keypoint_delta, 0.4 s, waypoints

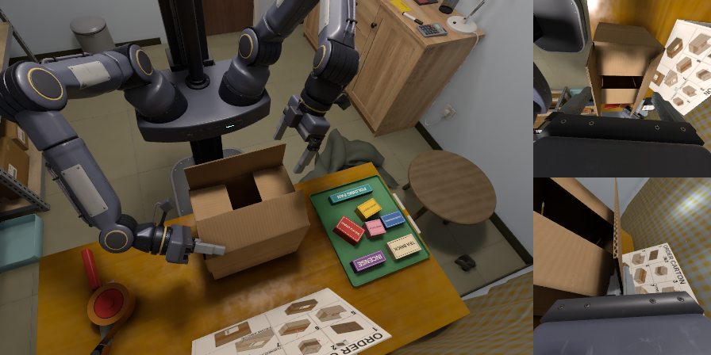R -68 685 214, 94 35 -3, 25 -71 -66, 3. L 89 544 413, -30 92 -27, 36 -15 -92, 110. Base. Camera 918, 6 85 52, 100 -7 0

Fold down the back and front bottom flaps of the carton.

R498503500503495495500502501 L410496509555490491561523485 B500500500
